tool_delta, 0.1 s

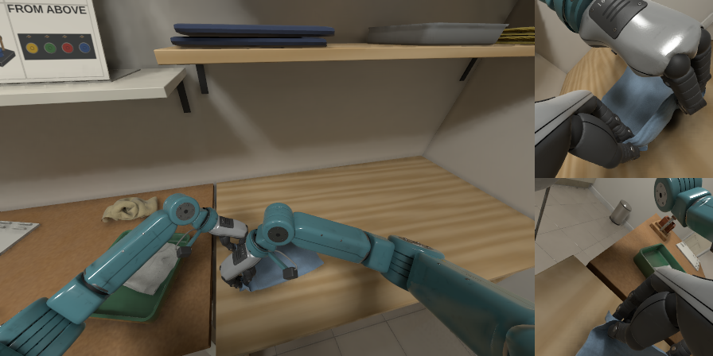R -70 507 201, 2 100 1, -97 3 -24, 0, tips 15 35 124, 20 48 125, 4 47 125. L -90 507 299, 4 100 1, -97 4 -23, 0, tips 16 -36 125, 21 -49 125, 7 -46 125. Base. Head -12 38. Camera 553, 0 62 79, 100 0 0

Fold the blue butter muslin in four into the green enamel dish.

R500506488502501501500t503530487i499482491m501490494 L499506489502500500500t504468485i497522489m498509495 B500500500 E499500
